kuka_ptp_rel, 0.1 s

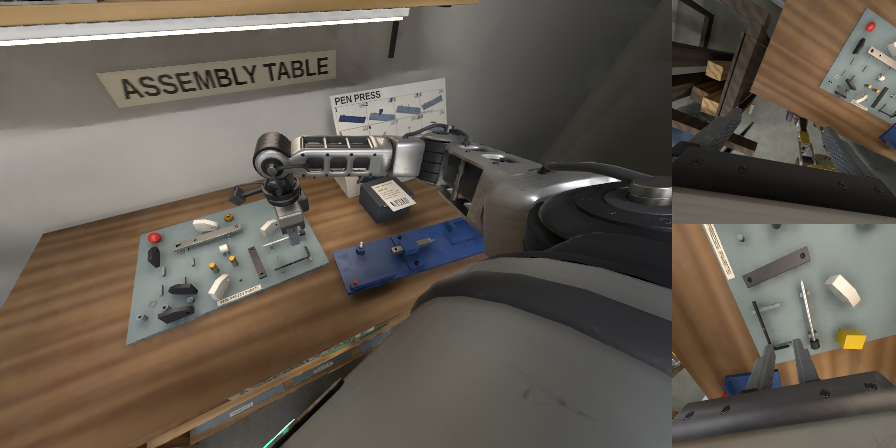R joints 64 42 -73 104 -109 94 -16, 429 -174 934, 0 0 -100, 96 -27 0, 26. L joints -26 134 36 81 128 -97 17, 437 362 1250, 0 0 -100, 0 -100 0, 110. Torso joints 473. Base. Head -38 48. Camera 102 -49 1345, 53 -41 -74, -62 -79 0

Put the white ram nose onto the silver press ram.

R: PTP_REL {A1 1.08, A2 -4.21, A3 -0.37, A4 -4.80, A5 -0.41, A6 0.05, A7 -0.88}
L: PTP_REL {A1 0.05, A2 -0.01, A3 0.00, A4 0.06, A5 0.00, A6 -0.01, A7 0.04}
